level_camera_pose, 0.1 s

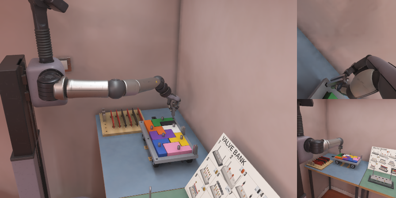R 144 742 1448, 0 100 0, 98 0 22, 4, tips 13 28 104, 14 50 105, 6 38 53, -8 37 47. Base. Camera 873, 0 42 91, 100 -1 0
R536685612500600500598500522004t500500500i500500500m500500500r500500500 B500500500

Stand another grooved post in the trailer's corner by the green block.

R536686612501600500598499522000t501510497i501491497m500499501
